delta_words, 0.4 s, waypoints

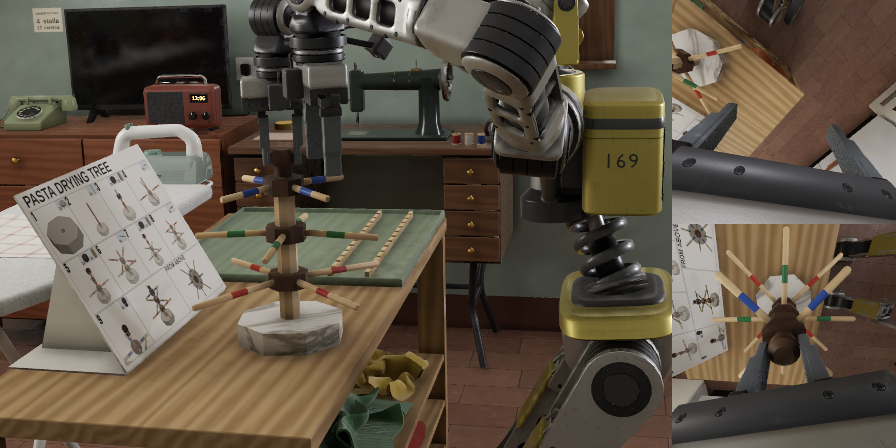R -93 303 1658, 0 100 0, 100 0 7, 35. L -26 256 1384, 0 100 0, 20 0 -98, 110. Base. Camera 1391, -1 24 97, 100 4 0

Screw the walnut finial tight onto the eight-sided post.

R right 0 cw 3 open 14 L right 0 B500500500
